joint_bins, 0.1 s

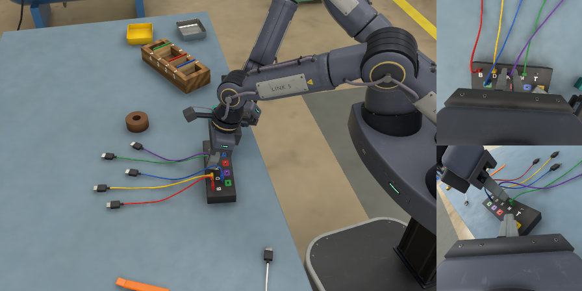R joints 44 44 25 112 86 30 39, 530 -193 893, 63 65 -42, 57 -76 -33, 0. L joints -40 69 -12 57 -13 53 26, 587 -131 903, 25 -6 -97, -25 -97 0, 10. Torso joints 509. Camera 811 616 1686, -23 -70 -68, -95 32 -1

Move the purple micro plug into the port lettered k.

128 128 128 128 128 128 128 0 128 130 128 128 128 126 128 0 128
